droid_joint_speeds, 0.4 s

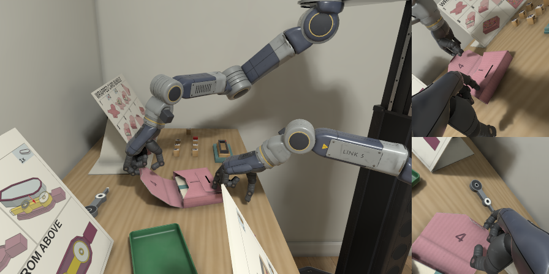R joints 30 53 -67 63 36 -71 30, 602 -193 64, -25 1 -97, 97 -6 -25, 14, tips 17 29 107, 17 72 108, 6 43 74, -10 40 66, -22 39 60. L joints -29 0 -10 97 0 -49 0, 405 -70 38, 15 -12 -98, -76 62 -19, 53, tips 15 0 125, 15 -93 125, 6 -44 74, -10 -40 66, -21 -39 59. Torso joints 642. Base. Camera 702 508 430, -33 -88 -35, -94 35 2

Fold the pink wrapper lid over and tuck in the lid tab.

[0.03, -0.02, -0.01, 0.03, -0.02, 0.01, 0.00, 1.00, 0.003, 0.024, -0.013, 0.006, -0.034, -0.015, 0.000, 0.000, -0.006, 0.000, 0.000, -0.008, 0.002, 0.000, -0.008, 0.00, 0.00, 0.00, 0.00, 0.00, 0.00, 0.00, 0.46, 0.000, 0.000, 0.000, 0.000, 0.000, 0.000, 0.000, 0.000, 0.000, 0.000, 0.000, 0.000, 0.000, 0.000, 0.000, 0.000, 0.000, 0.000, 0.000]
